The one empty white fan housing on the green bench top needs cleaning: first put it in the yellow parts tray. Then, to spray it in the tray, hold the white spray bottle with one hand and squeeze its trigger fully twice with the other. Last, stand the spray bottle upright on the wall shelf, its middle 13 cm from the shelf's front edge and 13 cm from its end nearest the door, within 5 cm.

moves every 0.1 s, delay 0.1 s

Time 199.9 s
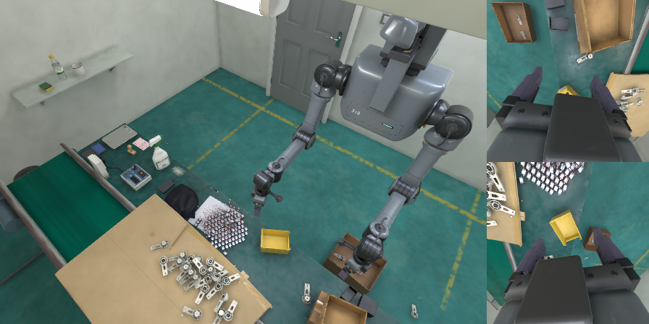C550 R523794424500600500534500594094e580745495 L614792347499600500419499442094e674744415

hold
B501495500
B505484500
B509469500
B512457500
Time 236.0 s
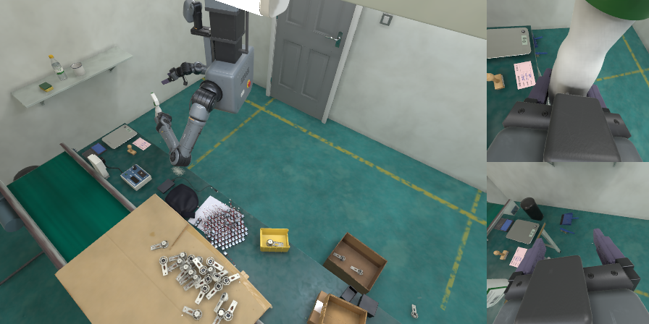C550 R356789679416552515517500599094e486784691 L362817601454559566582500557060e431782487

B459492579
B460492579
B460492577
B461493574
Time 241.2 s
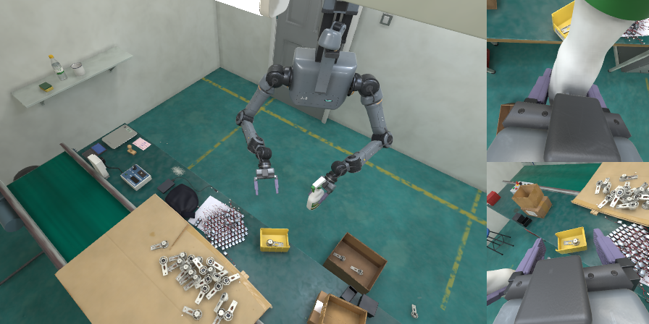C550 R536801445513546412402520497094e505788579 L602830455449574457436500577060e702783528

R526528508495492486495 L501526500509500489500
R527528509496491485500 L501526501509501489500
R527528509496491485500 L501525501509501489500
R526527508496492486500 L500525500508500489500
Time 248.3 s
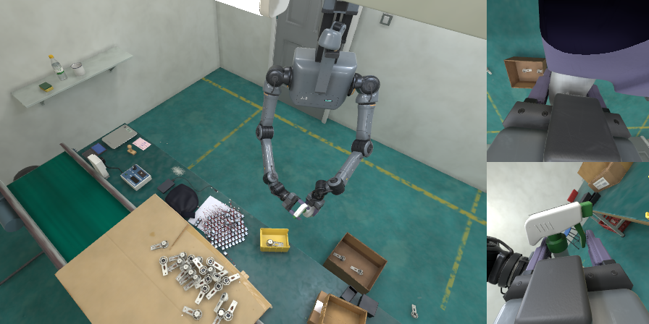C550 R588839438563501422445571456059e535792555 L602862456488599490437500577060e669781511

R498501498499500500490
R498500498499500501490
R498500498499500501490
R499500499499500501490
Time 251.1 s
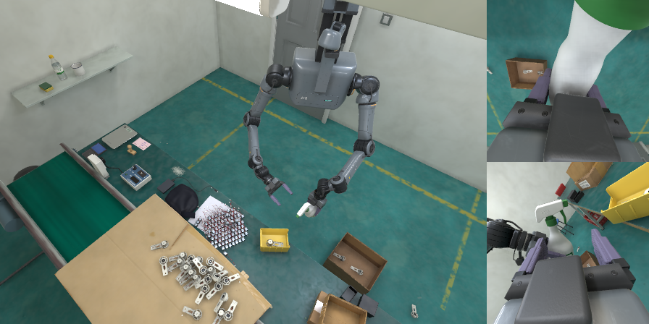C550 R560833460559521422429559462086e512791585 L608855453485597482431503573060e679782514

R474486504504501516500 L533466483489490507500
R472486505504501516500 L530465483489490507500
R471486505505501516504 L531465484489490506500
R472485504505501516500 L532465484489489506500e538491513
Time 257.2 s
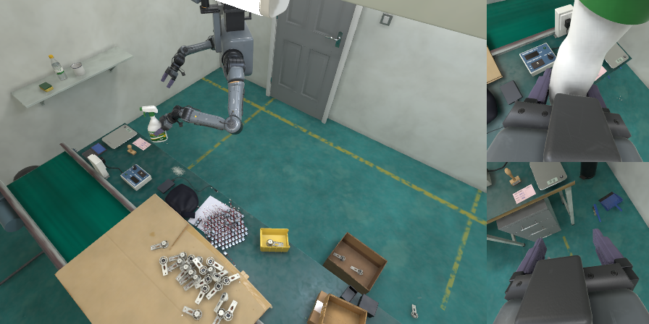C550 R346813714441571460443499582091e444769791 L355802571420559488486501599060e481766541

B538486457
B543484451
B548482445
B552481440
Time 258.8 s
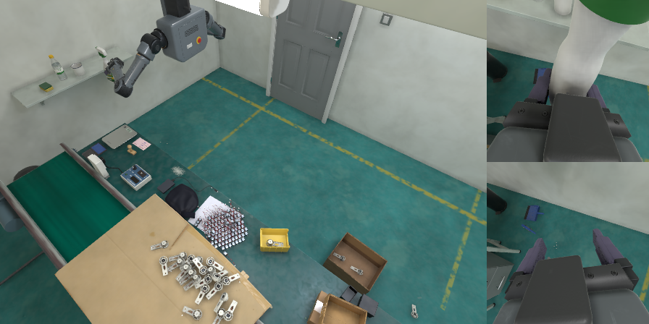C550 R331813861431570517523499597091e454769837 L230802758438559551564501577060e297766640

B551481442
B546483447
B541485452
B536488459
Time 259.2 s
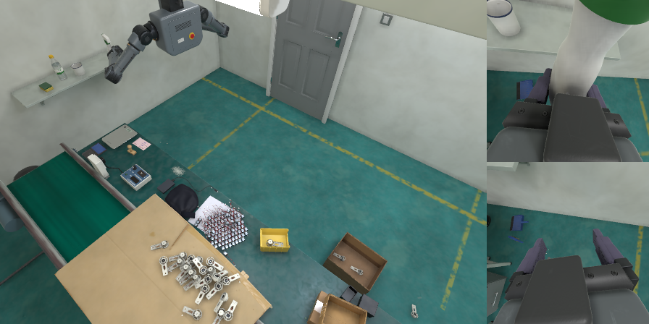C550 R343813888435570528538499592091e460769845 L227802802447559561576501565060e272766677

B531490466
B525492472
B518494479
B511496487
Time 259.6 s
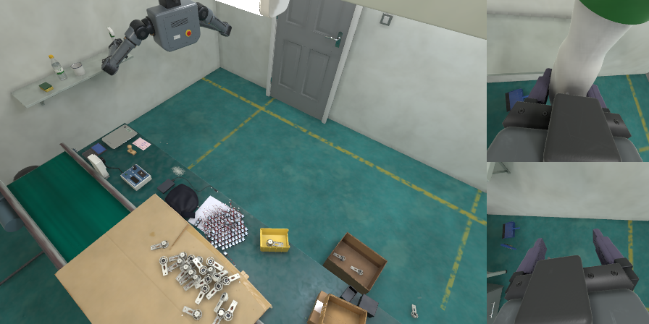C550 R349813900437570533545499589091e464769849 L227802823452559564580501560060e262766698

hold
hold
hold
hold
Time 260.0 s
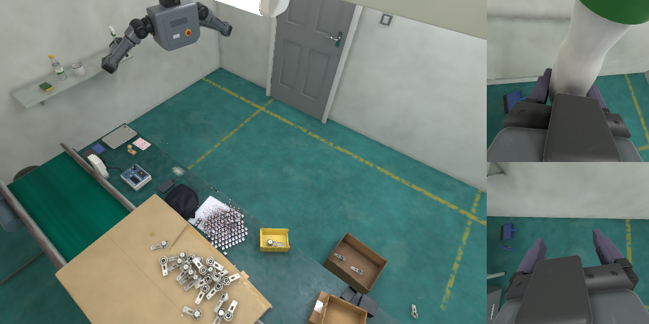C550 R350813900437571533546499589091e464769849 L228802824452559565581501559060e261766700

hold
hold
hold
L484501515
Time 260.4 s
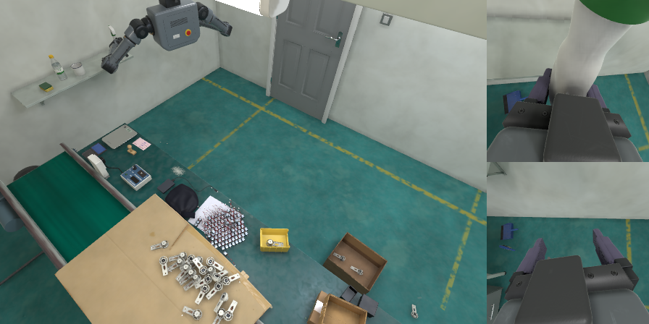C550 R350813900437571533546499589091e464769849 L228802825452559565581501559060e261766700

L468503531
L463502538
L463502536501499500500
L464504535
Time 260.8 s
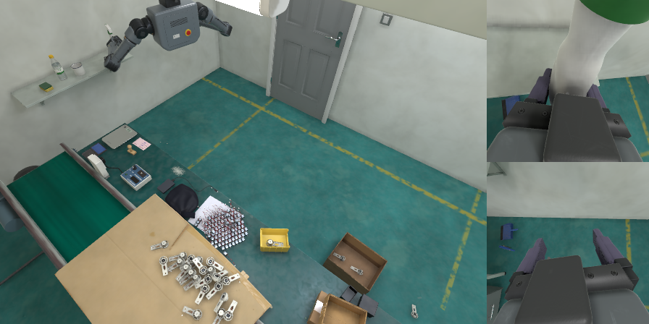C550 R350813900438571533546499589091e464769849 L213805839452560565580500559060e260771717

L464503536
L464502536
L465503534
L471510528
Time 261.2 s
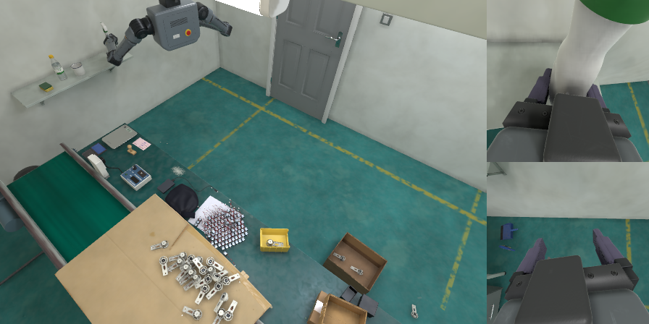C550 R350813900438571533546499589091e464769849 L197808855452560565580500560060e258769738

L480517521
L490519511
L497516503e501499508
L499512499e500500501
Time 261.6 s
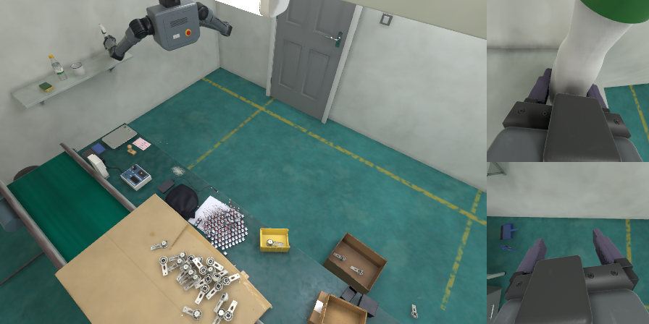C550 R350813900438571533546499589091e464769849 L191816861452560565580500560060e259768748

L499507499
L500504500
hold
hold
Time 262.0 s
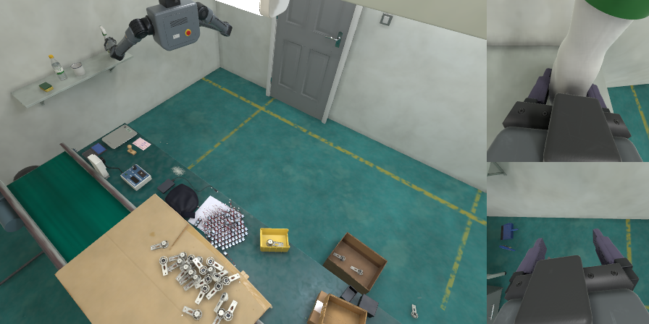C550 R350813900437570533546499589091e464769849 L191818861452559565580500560060e260768748

L501503500500500500520
hold
hold
hold
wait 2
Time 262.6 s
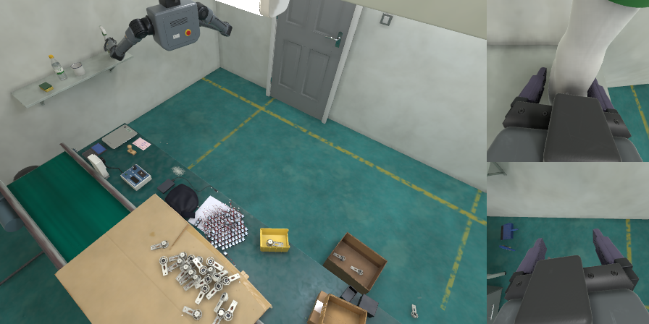C550 R350813900437571533546499589091e464769849 L191819861452559565580500560080e260768748

L501499499500500500511
L506492491
L513484482
L517479475
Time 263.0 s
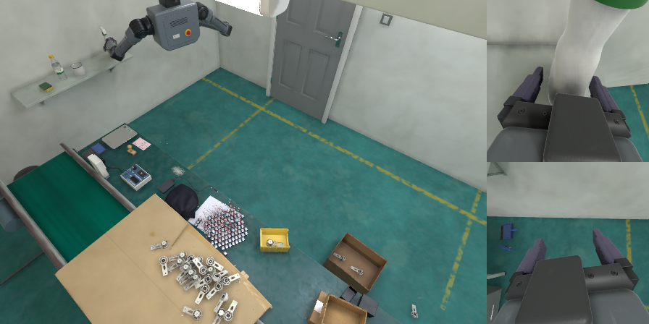C550 R350813901437570533546499589091e464769849 L193816858452559565580500560091e259769741

L520475472
L522473471
L522473471500500500503
L521473471e497493466
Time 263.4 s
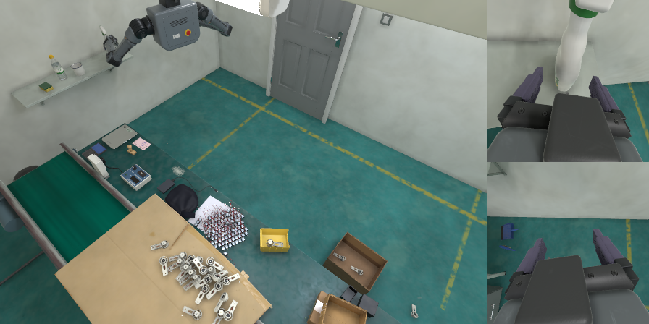C550 R350813900437570533546499589091e464769849 L202805846452559565580500560091e258770724

L520475473e496491470
L512485484
hold
hold
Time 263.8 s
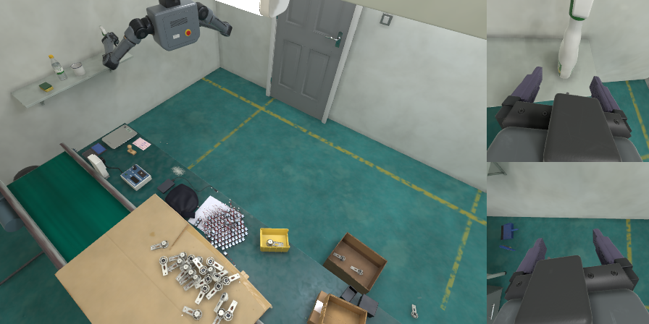C550 R350813900437571533546499589091e464769849 L209797836452559565580500560094e257768715

hold
L500500499
hold
hold
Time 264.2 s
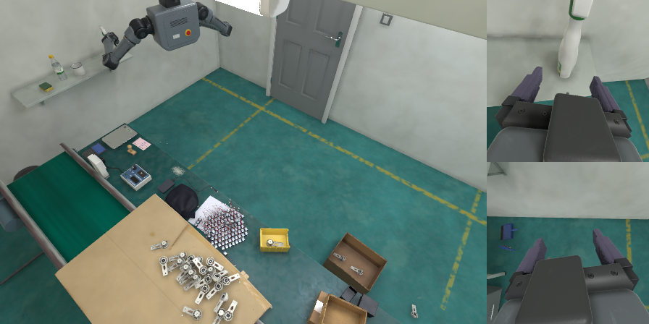C550 R350813900437570533546499589091e464769849 L209797837452559565580500560094e257768715

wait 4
L500500499
hold
hold
hold
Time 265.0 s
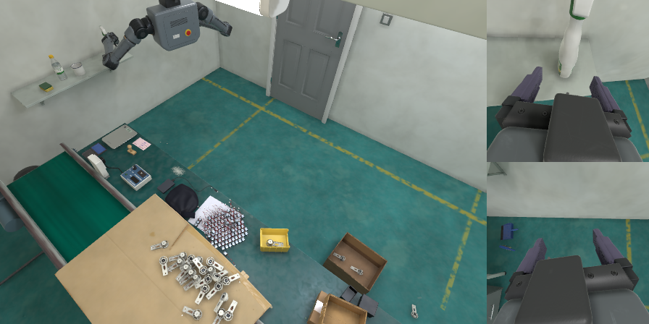C550 R350813900437571533546499589091e464769849 L209797836452559565580500560094e257768715

hold
hold
hold
hold
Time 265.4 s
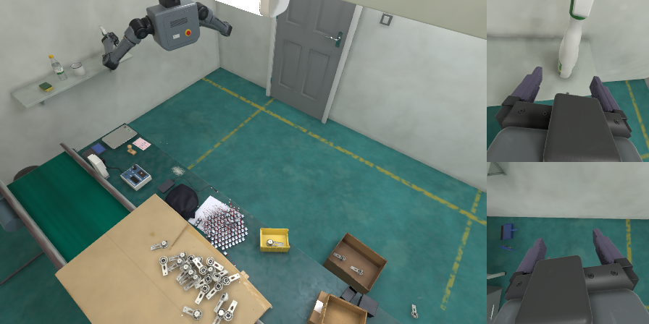C550 R350813900437571533546499589091e464769849 L209797836452559565580500560094e257768715

hold
hold
hold
hold
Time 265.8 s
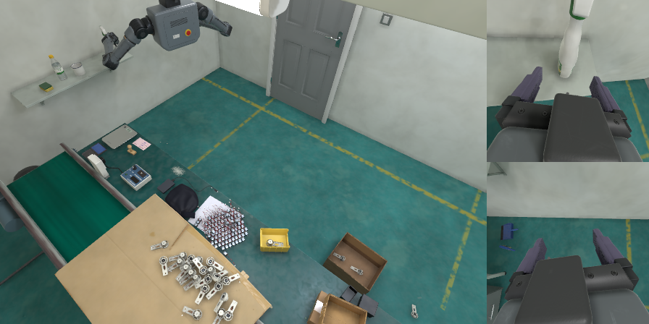C550 R350813900437570533546499589091e464769849 L209797836452559565580500560094e257768715

done
